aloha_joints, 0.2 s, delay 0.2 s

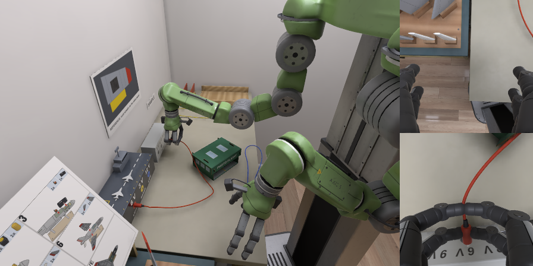R joints 26 -2 50 58 52 -137 -41, 482 -391 76, -1 1 -100, 39 92 1, 0, tips 18 -7 130, 18 3 129, -18 11 129, -18 -12 129. L joints -10 -52 58 123 54 -140 136, 346 152 188, 34 -6 -94, -29 -96 -5, 126, tips 18 74 147, 18 -74 147, -18 -74 147, -18 74 147. Torso joints 739. Base. Camera 489 499 732, -12 -82 -57, -99 16 -3
[-0.168, -0.902, 1.014, 2.145, 0.942, -2.443, 2.375, 1.00, 0.018, 0.074, 0.147, 0.018, -0.074, 0.147, -0.018, -0.074, 0.147, -0.018, 0.074, 0.147, 0.452, -0.030, 0.880, 1.018, 0.913, -2.396, -0.709, 0.00, 0.018, -0.007, 0.130, 0.018, 0.003, 0.129, -0.018, 0.011, 0.129, -0.018, -0.012, 0.129, 0.739, 0.000, 0.000, 0.000]

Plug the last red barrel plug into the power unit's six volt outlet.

[-0.169, -0.904, 1.013, 2.147, 0.941, -2.443, 2.376, 1.00, 0.018, 0.074, 0.147, 0.018, -0.074, 0.147, -0.018, -0.074, 0.147, -0.018, 0.074, 0.147, 0.477, 0.070, 0.688, 1.008, 0.781, -2.206, -0.969, 0.00, 0.018, 0.008, 0.118, 0.018, -0.020, 0.111, -0.018, -0.011, 0.113, -0.018, 0.012, 0.113, 0.739, 0.000, 0.000, 0.000]
